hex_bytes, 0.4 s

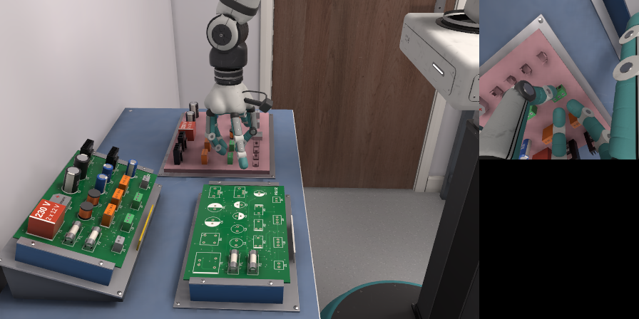R -27 475 864, 0 100 -8, -100 0 5, 21, tips 0 -19 147, 109 -35 133, 11 15 147, -11 15 147, -111 -36 131. Base. Camera 516, -1 51 86, 100 1 0

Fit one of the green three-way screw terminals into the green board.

7F8808892800800800DE0800800800800800800800800800800800800800800800800800800
